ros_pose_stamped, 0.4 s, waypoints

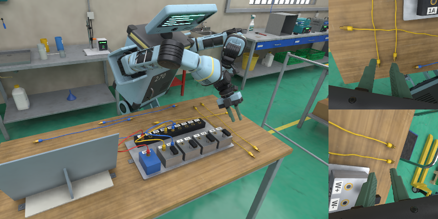R 609 -60 138, 58 -4 -82, 81 18 56, 25. L 414 105 197, -16 -6 -98, -65 -74 15, 25. Base. Camera 850 -954 696, -52 67 -52, 77 63 4
right_pose: {position: {x: 0.6092, y: -0.0596, z: 0.1384}, orientation: {x: 0.614, y: 0.729, z: 0.181, w: 0.243}}
right_gripper: {position: 0.0254}
left_pose: {position: {x: 0.4145, y: 0.1053, z: 0.1970}, orientation: {x: 0.931, y: -0.355, z: -0.066, w: 0.057}}
left_gripper: {position: 0.0254}
base: {forward: 0.0000, left: 0.0000, turn_left: 0.000}

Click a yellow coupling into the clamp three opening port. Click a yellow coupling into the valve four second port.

right_pose: {position: {x: 0.6622, y: -0.0717, z: 0.1263}, orientation: {x: 0.450, y: 0.840, z: 0.087, w: 0.292}}
left_pose: {position: {x: 0.3696, y: 0.0899, z: 0.1540}, orientation: {x: 0.938, y: -0.297, z: -0.176, w: 0.004}}
